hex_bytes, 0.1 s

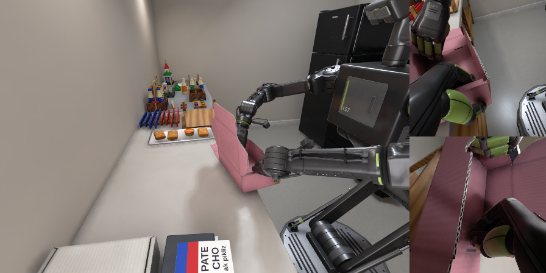R 94 452 709, -43 90 2, -10 -2 -99, 0, tips 13 43 124, 20 55 125, 4 54 125, -12 54 121, -28 54 108. L 223 442 542, 37 91 17, 30 5 -95, 3, tips 15 -40 123, 24 -58 126, 3 -58 125, -12 -60 120, -28 -58 109. Base. Camera 1312, -2 44 90, 100 5 0

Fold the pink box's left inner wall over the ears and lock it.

8038027FB800800800FFF8008008008008008008008008008008008008008008007F87FC8097DA8787EBFFF80080080080480B7F38008008007FE80C806800800800800800800
